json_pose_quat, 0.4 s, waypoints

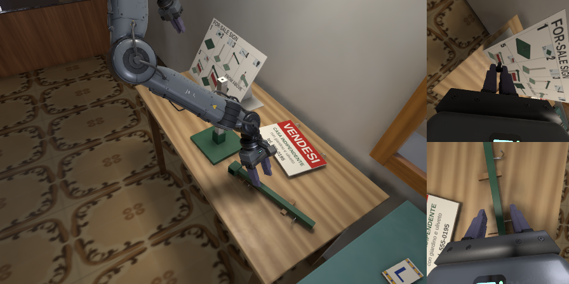R 312 -557 76, 24 -42 -88, -87 -50 1, 52. L 196 207 250, 43 4 -90, 78 -53 34, 12. Base. Camera 2 -992 790, 20 65 -74, 96 -27 3
{"right": {"position": [0.312, -0.557, 0.076], "rotation": [0.126, 0.840, -0.484, 0.213], "gripper": 0.052}, "left": {"position": [0.196, 0.207, 0.250], "rotation": [0.088, 0.851, 0.477, 0.202], "gripper": 0.012}, "base": [0.000, 0.000, 0.000]}

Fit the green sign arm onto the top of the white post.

{"right": {"position": [0.325, -0.577, 0.035], "rotation": [0.126, 0.840, -0.480, 0.220]}, "left": {"gripper": 0.000}}
